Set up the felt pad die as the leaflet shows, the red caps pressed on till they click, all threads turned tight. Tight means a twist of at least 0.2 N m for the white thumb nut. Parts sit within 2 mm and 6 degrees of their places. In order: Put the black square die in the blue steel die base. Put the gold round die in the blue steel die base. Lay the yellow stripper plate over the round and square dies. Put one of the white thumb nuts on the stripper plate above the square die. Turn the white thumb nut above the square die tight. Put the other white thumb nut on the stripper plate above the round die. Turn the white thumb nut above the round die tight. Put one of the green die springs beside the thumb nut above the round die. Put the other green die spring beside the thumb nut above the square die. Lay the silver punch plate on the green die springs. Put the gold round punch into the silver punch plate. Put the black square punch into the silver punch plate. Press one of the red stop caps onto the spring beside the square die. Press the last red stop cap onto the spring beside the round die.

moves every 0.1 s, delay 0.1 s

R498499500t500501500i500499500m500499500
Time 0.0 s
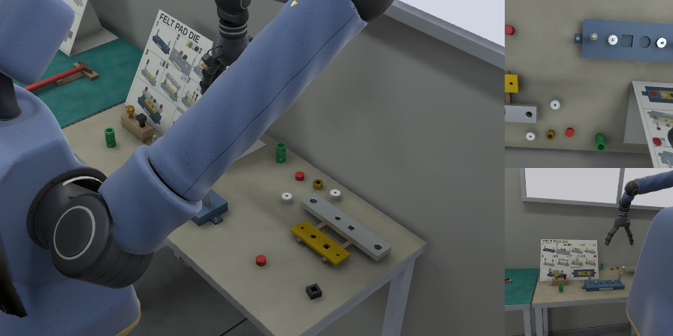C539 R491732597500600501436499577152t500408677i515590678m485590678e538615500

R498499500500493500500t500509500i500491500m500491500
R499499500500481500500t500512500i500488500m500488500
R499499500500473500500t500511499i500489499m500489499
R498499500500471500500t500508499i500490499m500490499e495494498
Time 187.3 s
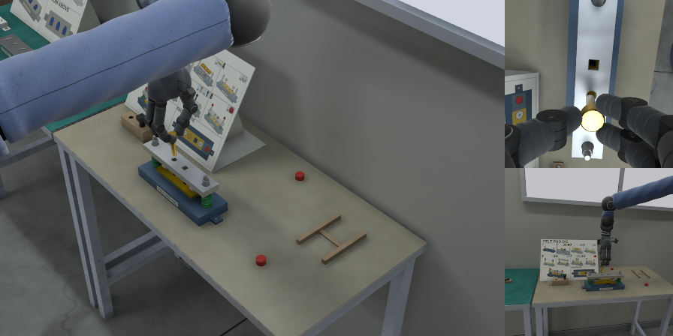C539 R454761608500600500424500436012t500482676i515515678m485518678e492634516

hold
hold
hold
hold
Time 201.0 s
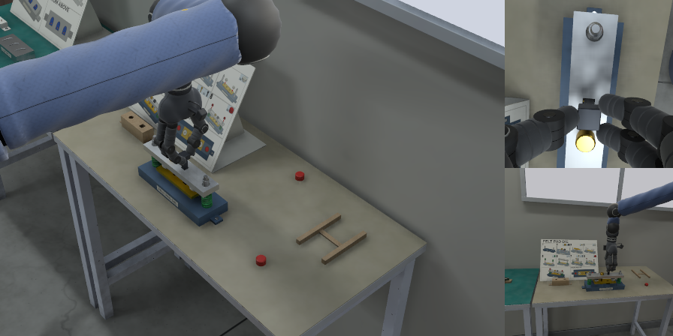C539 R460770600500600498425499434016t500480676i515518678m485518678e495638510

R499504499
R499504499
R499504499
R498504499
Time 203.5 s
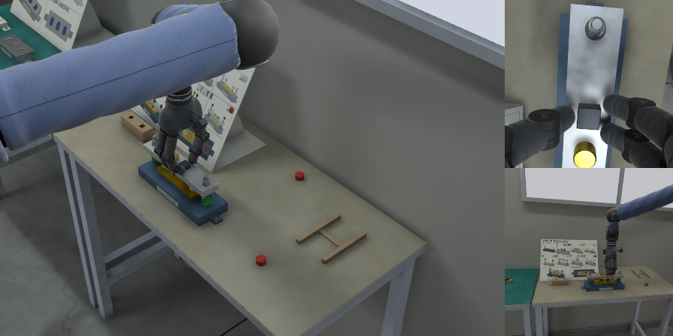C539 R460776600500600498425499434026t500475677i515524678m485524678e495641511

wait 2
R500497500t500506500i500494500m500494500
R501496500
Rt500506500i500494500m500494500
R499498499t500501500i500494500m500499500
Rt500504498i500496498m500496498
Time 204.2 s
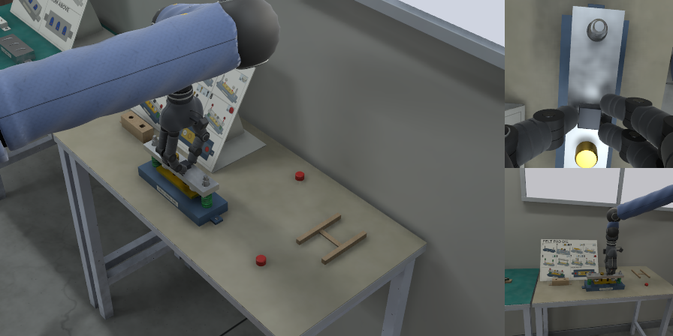C539 R461775600500600498425499434018t500479677i515519679m485520679e495640511

Rt500508496i500494497m500492497
Rt500509496
Rt500508497
hold
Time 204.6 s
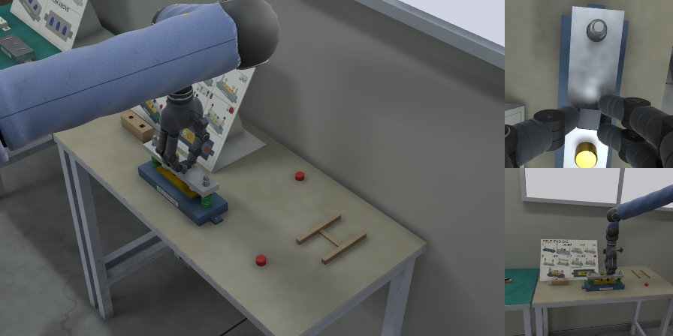C539 R461775600500600498425499434016t500480676i515518678m485519678e495640511

hold
hold
R499497499
hold
hold
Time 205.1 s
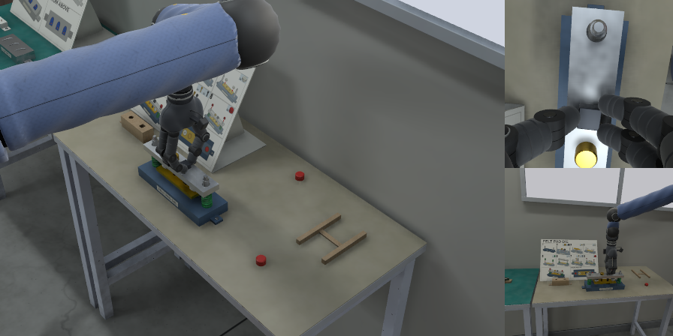C539 R461775599500600498425499434016t500480676i515518678m485519678e495640510

hold
R497497501498499496500
R496496501496499493500
R496496502
Rt500509497i500494498m500492497
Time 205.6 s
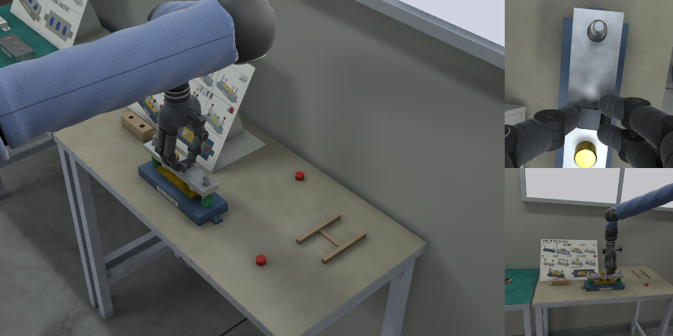C539 R461774600506600495425501434015t500480676i515518678m485519678e492639515

Rt500510497m500491497
Ri500493498
hold
R498500500500501499500t500506498i500496499m500493498
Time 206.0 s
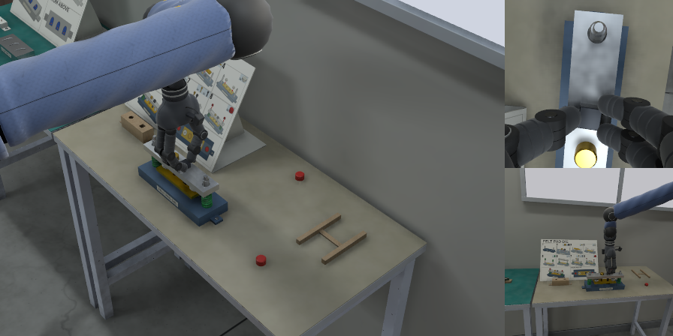C539 R461774600506600495425501434014t500481676i515517678m485519678e492639516

R497502500
R497503500t500508497m500492497
R498502500t500509496i500495498m500491497
R499498500t500510496i500494498
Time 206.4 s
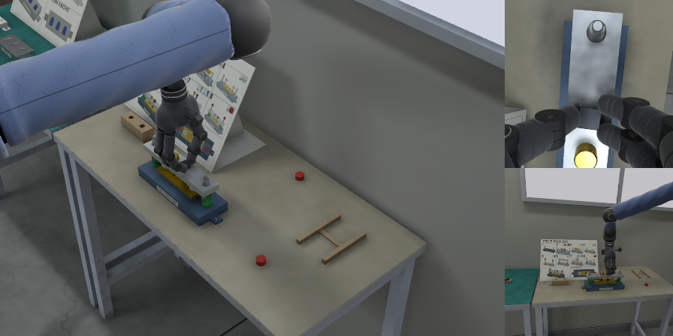C539 R461775600507600495425502434015t500481676i515517678m485519678e492639516

R498498500m500491497
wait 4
Rt500507498i500496499m500493498
Rt500502499i500499499m500498499
Rt500499500i500501500m500501500
Rt500498500i500502500m500502500
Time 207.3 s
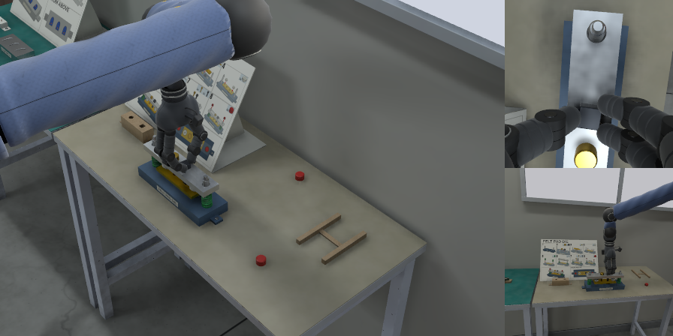C539 R461775600507600495425502434017t500480676i515518678m485520678e492639516

Rt500497500i500504500m500503500
R498499500t500496500i500504500m500504500
Ri500503500
hold
Ri500501500
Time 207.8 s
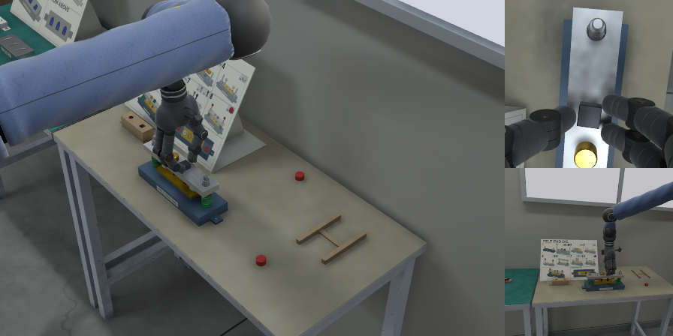C539 R460775600507600495425502434025t500475677i515522678m485524678e492639516

hold
Ri500501500
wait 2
R500485497t500497500i500503500m500502499
R504474493
R515476480500501501500m500502500
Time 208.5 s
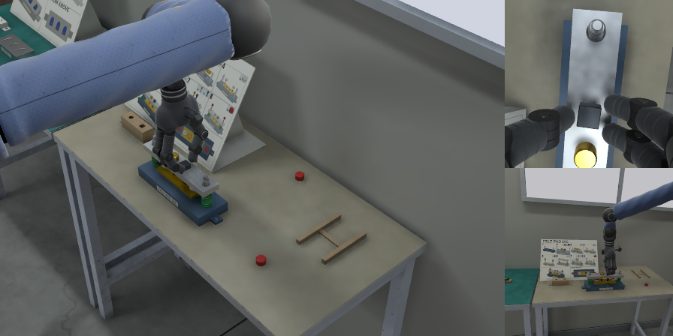C539 R461772599507600495425502434028t500474677i515525678m485525678e493637514

R525489467
R531500459501501502500e521502455
R531507459e520505454
R531510459501500501500e518507454
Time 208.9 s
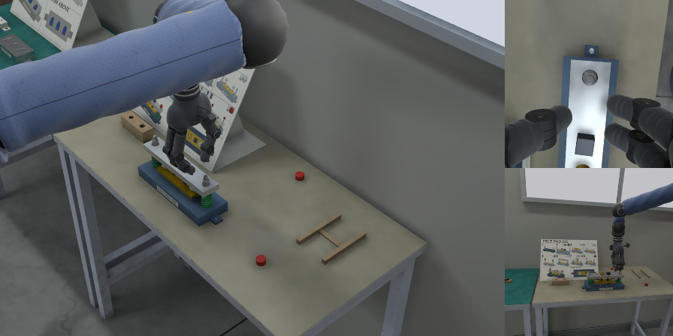C539 R472769586505600496424501435031t500472677i515526678m485526678e501636495

R530510461501500501500e516510455
R530511460501500501500e514509455
R531511459501500501500
R531511459501500501500
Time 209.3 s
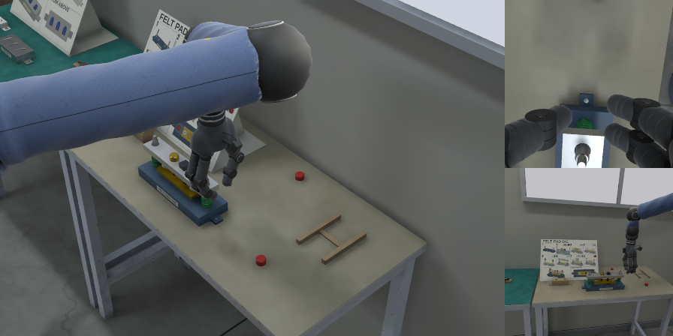C539 R485774569504600497424501435031t500472677i515526678m485527678e508639476

R531511459501501501500e510518450
R530513460501501501500e508522451
R530515461501500501500
R526518466501500501500
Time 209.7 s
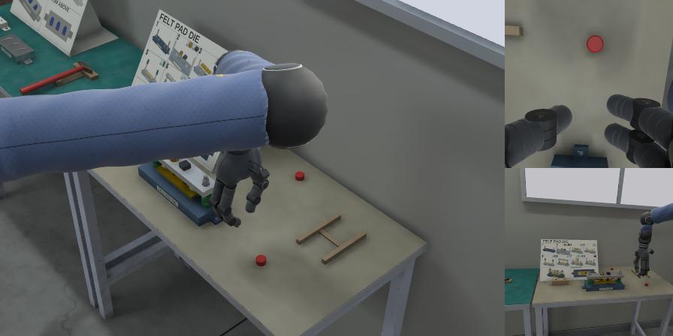C539 R499780552502600499423501436031t500472677i515526678m485527678e511646455

R520520473
R512521482
R505518492500500500500
R501511497
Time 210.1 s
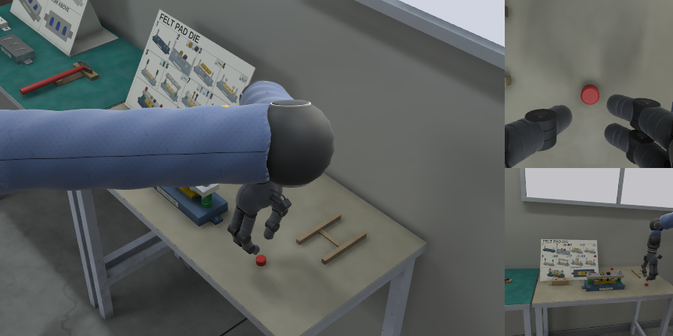C539 R506789542501600500423500436031t500472677i515526678m485527678e511650449

hold
hold
hold
R500509499501500500500t500502500i500499500m500498500
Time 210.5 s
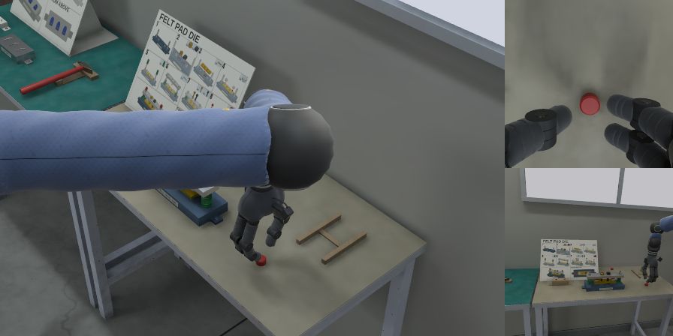C539 R507791542500600499423500436031t500472677i515526678m485527678e511651448

R501519500t500505499i500497499m500496499
R501521499501500501500t500502500i500499500m500498500
R500515501t500505499i500496499m500496499
R499507499t500499501i500500501m500500501e500514499
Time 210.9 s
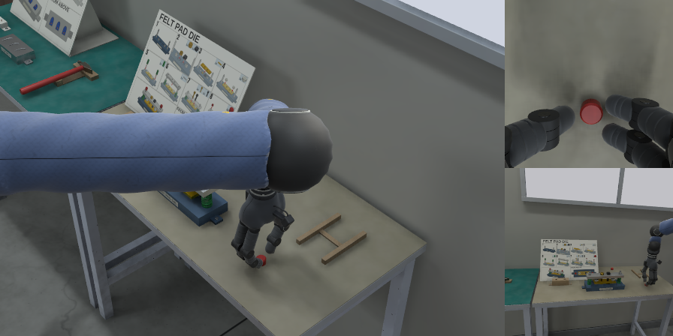C539 R508798542499600500423500436026t500476676i515525677m485524678e511654450

Rm500501500
hold
Rt500498500
Rt500505500i500495500m500496500
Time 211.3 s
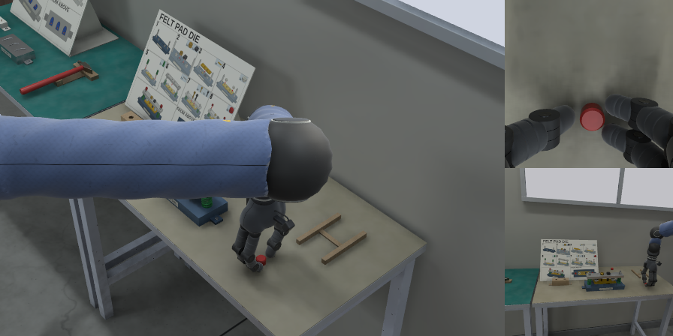C539 R508799542499600501423500436027t500475677i515525678m485524678e511656449

hold
Rt500505500i500494500m500495500
Rt500506500i500494500m500495500
Rt500506500i500494500m500495500
